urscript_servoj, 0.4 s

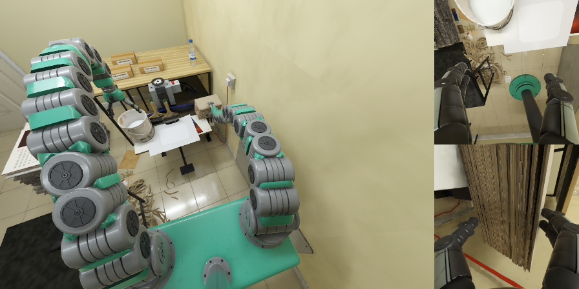R joints 12 31 -4 12 -17 -9 11, 981 -262 605, 88 8 -48, 47 4 88, 105, tips 0 -58 145, 12 64 145, -12 64 145. L joints 4 19 2 9 -2 29 79, 762 292 916, 0 0 -100, -8 -100 0, 126, tips 0 75 145, 12 -74 147, -12 -74 147. Camera 19 -21 1481, 55 -17 -82, -29 -96 0
servoj([0.2133, 0.5456, -0.0740, 0.2175, -0.2984, -0.1502, 0.1889]) # right
rq_move(42) # right
set_thumb([0.000, -0.058, 0.145]) # right
set_index([0.012, 0.064, 0.145]) # right
set_middle([-0.012, 0.064, 0.145]) # right
servoj([0.0632, 0.3250, 0.0320, 0.1656, -0.0358, 0.5009, 1.3772]) # left
rq_move(0) # left
set_thumb([0.000, 0.075, 0.145]) # left
set_index([0.012, -0.074, 0.147]) # left
set_middle([-0.012, -0.074, 0.147]) # left

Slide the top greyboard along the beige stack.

servoj([0.1977, 0.5309, -0.0611, 0.2495, -0.2821, -0.1752, 0.1648]) # right
rq_move(73) # right
set_index([0.012, 0.052, 0.147]) # right
set_middle([-0.012, 0.052, 0.147]) # right
